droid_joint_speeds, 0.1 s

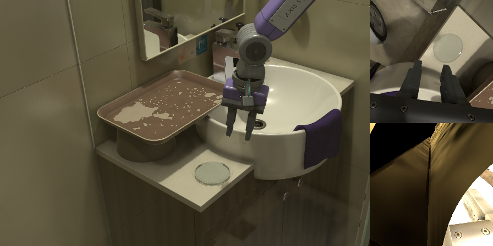R joints -33 19 9 89 -18 86 45, 363 7 416, 0 0 -100, 0 -100 0, 94. L joints 66 13 -18 109 6 32 -107, 96 612 145, 5 12 -99, 34 93 12, 34. Torso joints 246. Camera -838 762 761, 85 -2 -53, -6 -100 -5

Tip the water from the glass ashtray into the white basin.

[0.01, -0.01, 0.00, 0.01, 0.00, 0.00, -0.01, 0.00, 0.14, 0.26, 0.09, 0.02, 0.17, -0.31, -0.19, 0.64, 0.000]
